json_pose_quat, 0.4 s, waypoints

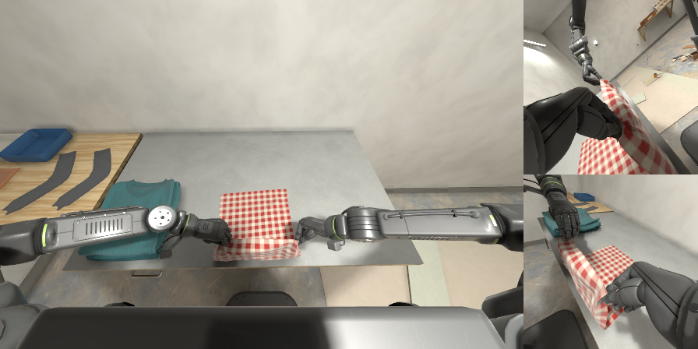R 296 -116 978, -36 33 -87, 83 54 -13, 0, tips 12 39 105, 18 44 106, 2 40 105, -10 38 102, -23 40 92. L 296 114 965, -4 -32 -95, 1 95 -32, 0, tips 13 -31 105, 18 -42 106, 5 -41 106, -11 -38 102, -23 -40 91. Base. Head 0 52. Camera 128 0 1530, 62 0 -79, 0 -100 0
{"right": {"position": [0.296, -0.116, 0.978], "rotation": [0.246, -0.474, -0.843, -0.060], "gripper": 0.000, "thumb": [0.012, 0.039, 0.105], "index": [0.018, 0.044, 0.106], "middle": [0.002, 0.040, 0.105], "ring": [-0.010, 0.038, 0.102], "little": [-0.023, 0.040, 0.092]}, "left": {"position": [0.296, 0.114, 0.965], "rotation": [0.020, -0.007, -0.987, 0.160], "gripper": 0.000, "thumb": [0.013, -0.031, 0.105], "index": [0.018, -0.042, 0.106], "middle": [0.005, -0.041, 0.106], "ring": [-0.011, -0.038, 0.102], "little": [-0.023, -0.040, 0.091]}, "base": [0.000, 0.000, 0.000], "head": [0.000, 0.906]}

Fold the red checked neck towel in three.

{"right": {"position": [0.294, -0.116, 0.974], "rotation": [0.246, -0.473, -0.844, -0.060], "thumb": [0.017, 0.074, 0.085], "index": [0.015, 0.021, 0.095], "middle": [0.005, 0.030, 0.100], "ring": [-0.010, 0.039, 0.102]}, "left": {"position": [0.294, 0.114, 0.961], "rotation": [0.021, -0.006, -0.987, 0.156], "thumb": [0.017, -0.067, 0.085], "index": [0.016, -0.021, 0.094], "middle": [0.004, -0.030, 0.100], "ring": [-0.011, -0.039, 0.102]}}
